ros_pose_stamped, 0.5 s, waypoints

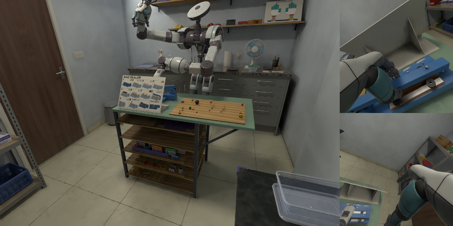R 650 -221 1494, 0 0 -100, 100 0 0, 119, tips 21 -14 152, 30 130 154, 6 130 155. L 638 -96 945, 2 -3 -100, -94 -35 -1, 22, tips 21 -38 152, 33 -81 154, 9 -81 154. Base. Camera 1834 1043 1395, -70 -58 -41, -63 78 -4
right_pose: {position: {x: 0.6498, y: -0.2208, z: 1.4944}, orientation: {x: -0.707, y: -0.708, z: -0.001, w: 0.000}}
right_gripper: {position: 0.1190}
right_thumb: {thumb_x: 0.0213, thumb_y: -0.0136, thumb_z: 0.1519}
right_index: {index_x: 0.0300, index_y: 0.1296, index_z: 0.1536}
right_middle: {middle_x: 0.0057, middle_y: 0.1303, middle_z: 0.1545}
left_pose: {position: {x: 0.6384, y: -0.0964, z: 0.9445}, orientation: {x: 0.822, y: -0.569, z: 0.017, w: 0.006}}
left_gripper: {position: 0.0218}
left_thumb: {thumb_x: 0.0207, thumb_y: -0.0383, thumb_z: 0.1523}
left_index: {index_x: 0.0335, index_y: -0.0806, index_z: 0.1540}
left_middle: {middle_x: 0.0089, middle_y: -0.0806, middle_z: 0.1537}
base: {forward: 0.0000, left: 0.0000, turn_left: 0.000}

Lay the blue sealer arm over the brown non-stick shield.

right_pose: {position: {x: 0.6497, y: -0.2207, z: 1.4943}, orientation: {x: -0.707, y: -0.708, z: -0.001, w: 0.000}}
right_thumb: {thumb_x: 0.0212, thumb_y: -0.0135, thumb_z: 0.1519}
left_pose: {position: {x: 0.6385, y: -0.0934, z: 0.9443}, orientation: {x: 0.822, y: -0.569, z: 0.019, w: 0.007}}
left_gripper: {position: 0.0073}
left_thumb: {thumb_x: 0.0224, thumb_y: -0.0654, thumb_z: 0.1423}
left_index: {index_x: 0.0314, index_y: -0.0674, index_z: 0.1499}
left_middle: {middle_x: 0.0080, middle_y: -0.0664, middle_z: 0.1483}
